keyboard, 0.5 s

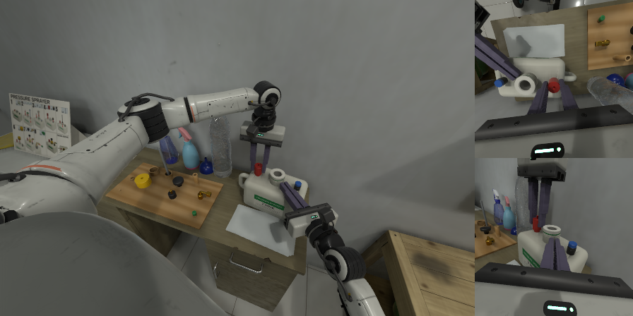R 158 450 386, -26 16 95, 97 0 26, 3. L 76 428 458, 0 100 -1, -95 0 32, 28. Base. Head 36 40. Camera 594, 0 64 77, 100 0 0

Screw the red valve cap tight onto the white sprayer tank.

R> z3 L> f1 s1 z18
